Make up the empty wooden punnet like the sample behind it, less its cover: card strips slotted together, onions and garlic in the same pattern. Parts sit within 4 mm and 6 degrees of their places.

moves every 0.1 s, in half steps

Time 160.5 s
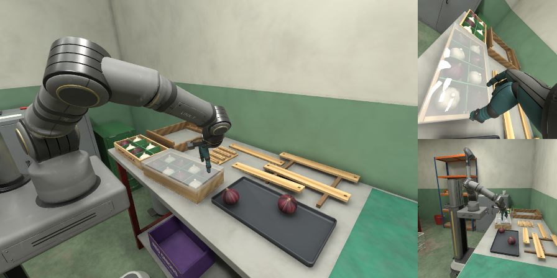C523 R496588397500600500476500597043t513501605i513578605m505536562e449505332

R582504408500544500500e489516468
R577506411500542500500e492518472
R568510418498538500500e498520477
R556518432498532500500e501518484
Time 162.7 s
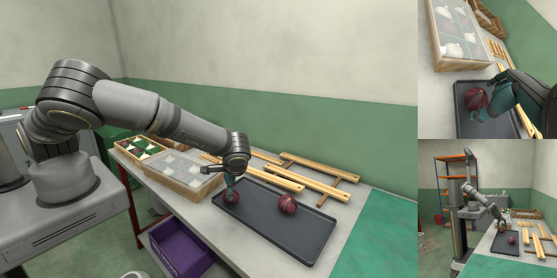C523 R513599376500600498510502599043t513501605i513578605m505536562e449513326

R500530500
R500522500
R502512500
hold
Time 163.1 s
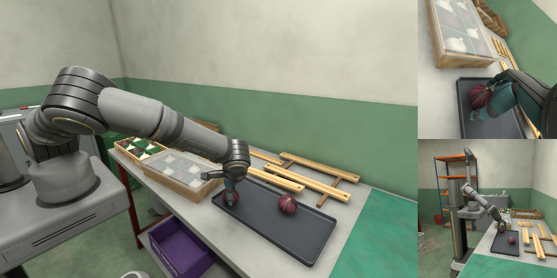C523 R513603376500600498510502599043t513501605i513578605m505536562e451516326

hold
Rt500501500i499498500
Rt500503500i499496500
Ri500496500
Rt500503500i500496500
Rt500503500i500496500
Rt500503500i500496500
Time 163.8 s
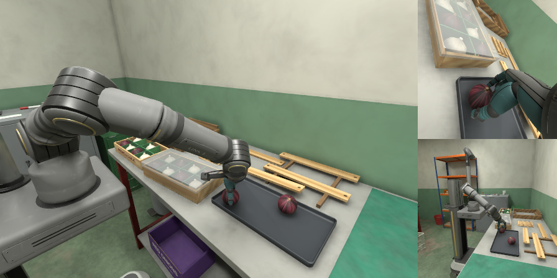C523 R513603376500600498510502599037t513504605i513573605m505536562e451516326

Rt500503500i500496500
Rt500499500i500499500
Rt500503500i500496500
Rt501509500i501491500m500500498
R500498502t501514499i501487499m500500497
R500486502
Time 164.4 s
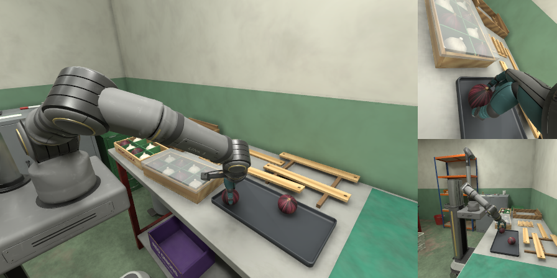C523 R513603376500600498510502599033t513507605i513569606m505536560e451516326

R500470502t501515499i501486498m500500497
R498446502
R495426505500498500500m500500497
R478414525500490500500
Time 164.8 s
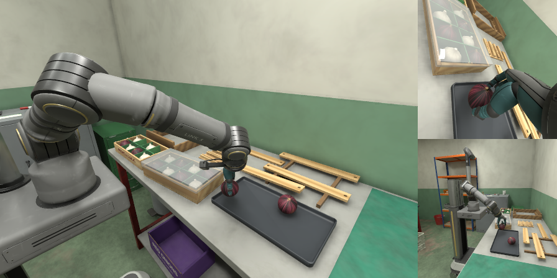C523 R513595377500600498510502599033t513507605i513568605m505536557e448511327

R460414546500482500500
R438434569500472502500m500500498
R424456583500464502500
R416478592500460502500
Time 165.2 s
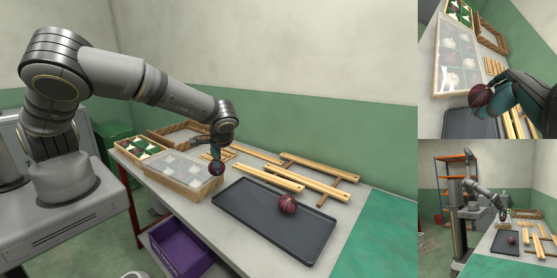C523 R501582389501600497492503600033t513507605i513568605m505536555e444502330

R413490595500458500500m500501498
R413498597500460500500
R413500597500460500500
R413500597500458502500
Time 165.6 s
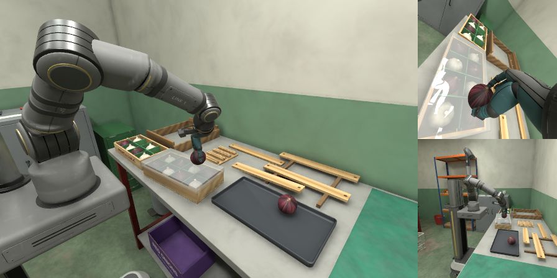C523 R488581404501600497470503595033t513507605i513568605m505537553e445499335

R413500595500458502500
R413500595502458502500
R413500595502460500500e527508547
R412498595502460500500e530510554
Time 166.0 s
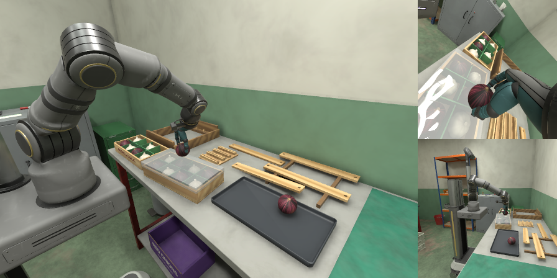C523 R470581424502600498444503583033t513507605i513568605m505537553e449499344

R412498595500460500500
R413498595500460500500
R413500595500458500500
R413500595500458500500
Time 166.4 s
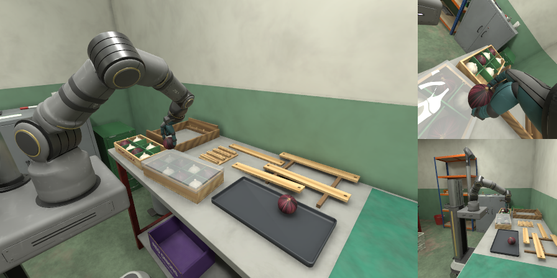C523 R454581441502600498424503565033t513507605i513568605m505537553e454501357

R412500593502458500500
R414498593502460500500
R412498593502460500500
R412498595500460500500
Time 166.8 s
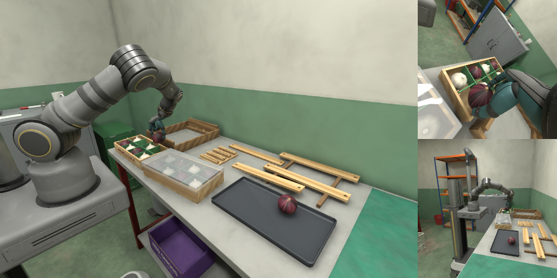C523 R438581458503600499410503544033t513507605i513568605m505537553e456506374

R412498595500460500500
R413500595500460500500
R414502593502460500500
R419508586502462500500
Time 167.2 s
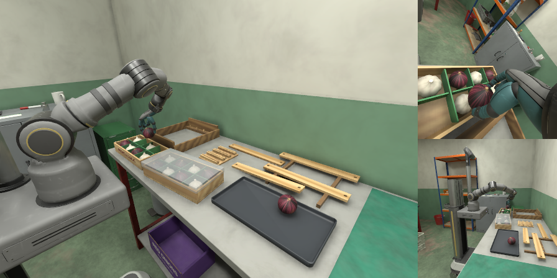C523 R425581473503600499403503523033t513507605i513568605m505537553e451514395

R427514577502466500500
R441524561500472500500
R458530546500480500500
R476530524
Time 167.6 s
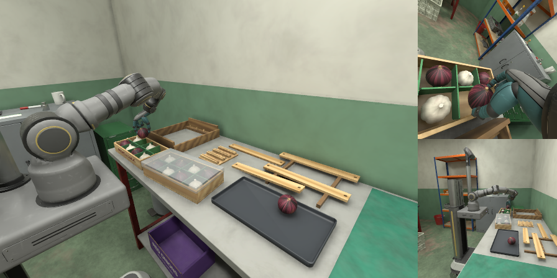C523 R412586486503600499400503503033t513507605i513568605m505537553e441523411

R488526510502496500500
R498516502
hold
hold
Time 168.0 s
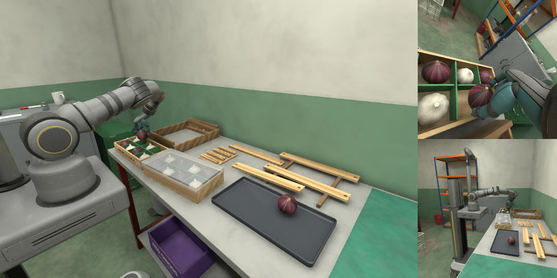C523 R411589487503600500400503502033t513507605i513568605m505537553e440526413

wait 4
R503496496
hold
hold
hold
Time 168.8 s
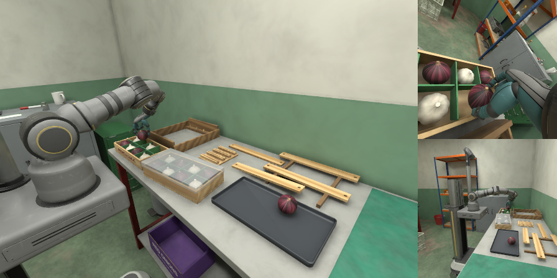C523 R412589487503600500400503503033t513507605i513568605m505537553e440526413

R499510496500498500500t499513499i501488499
R497522493t499510499i501490499
R499532494500498498500t500509499i501492499
R501536494t501507500i501493500
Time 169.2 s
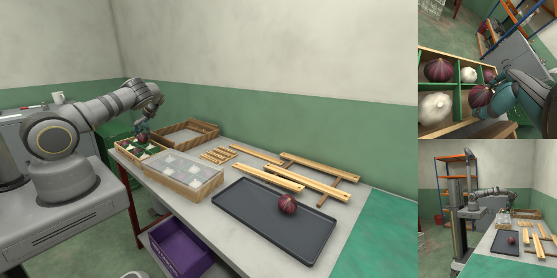C523 R411593486503600500400503501034t512507604i513569605m505537553e440527413

R501536496t501507500i501494500
R500536498t500506500i500494500m500500501
R500532500i500495500m500500502
R502526500t501505500
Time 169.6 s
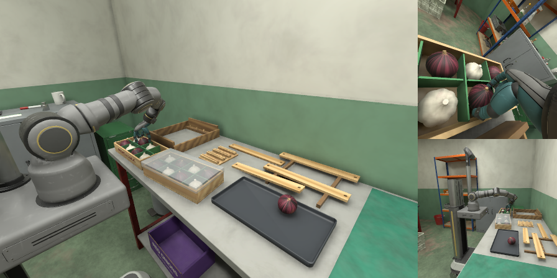C523 R411600486504600500400504501034t512507605i513569606m505537554e440530413

R502520498502500500500m500500502
R500514498
hold
Rt500503500i500496500
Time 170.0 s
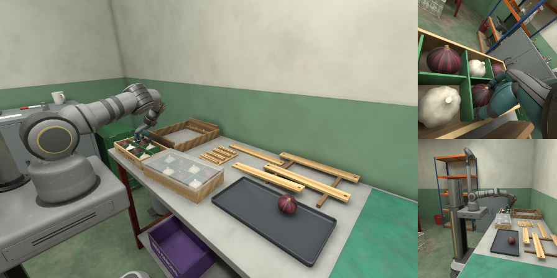C523 R411602486503600500400503501034t513507605i513569606m505537556e440531414

Rt500501500i500499500
Rt500499500i500501500
Rt500499500i500501500
Rt500498500i500502500
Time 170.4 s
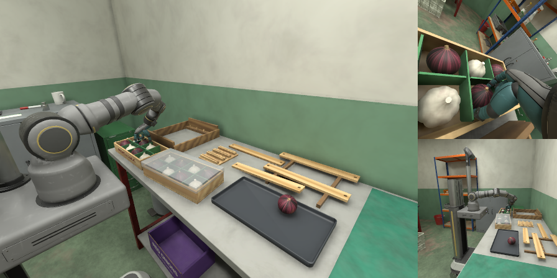C523 R411602486503600500400503501036t512505605i513571606m505537556e440531414

hold
hold
R502500498i500502500m500499502
R504498499m500499504
R504496499m500500505
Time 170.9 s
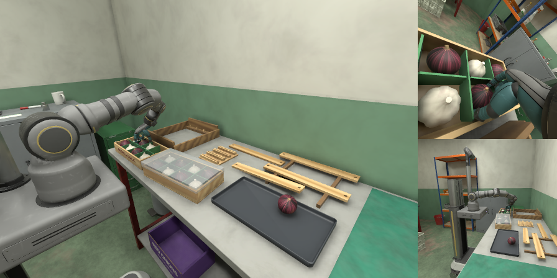C523 R411602486503600500400503501038t512504605i513573606m505536558e440531414

R502494498t500501500
R500490498m500500502
R500488498m500500501
R502482500m500500501
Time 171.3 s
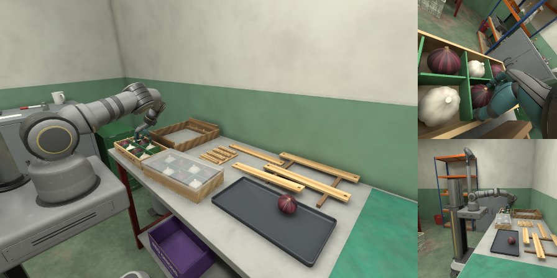C523 R412601486503600501400503501038t512504605i513573606m505537561e441531413

R502478500
R500470498
R500464498e505490495
R500464498
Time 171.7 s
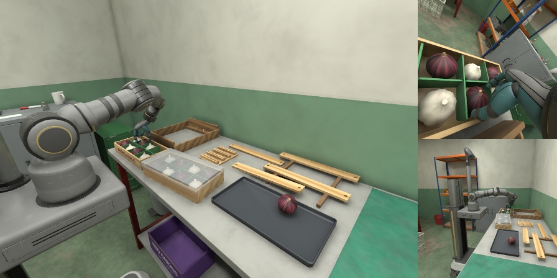C523 R412596486503600501400503502038t512505605i513573606m505537562e441528413

R502470498
R500482498
hold
hold
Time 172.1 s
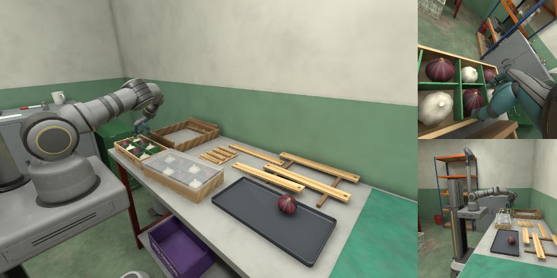C523 R412593486503600500400503501038t512505605i513573606m505537562e441527412

hold
R505482497500502500500t500497500i500504500
R511466492498506500500
R528460476496518501500
R545468459494530501500
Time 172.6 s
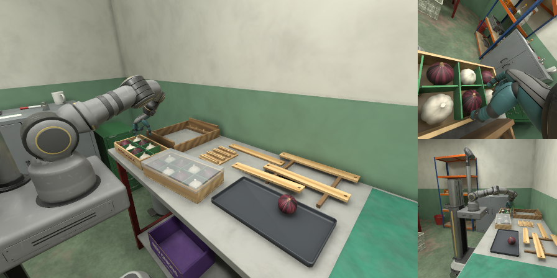C523 R413589485504600500400504504042t512502605i513577606m505537562e443524410

R559480447494540501500
R564488444492544501500
R566494442491544503500
R566498442491544503500
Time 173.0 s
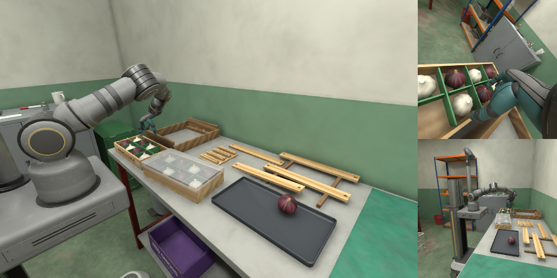C523 R424586475502600494405504531042t512502605i513577606m505537562e451516397

R566500442491544503500
R566500442491544503500
R566500442491544505500
R568502442493544505500
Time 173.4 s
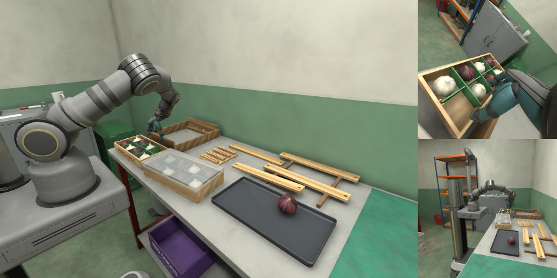C523 R434586465499599490415504553042t512502605i513577606m505537562e455510384

R566502442493544505500
R566502442493544505500
R566502442493544507500
R566502442493544507500
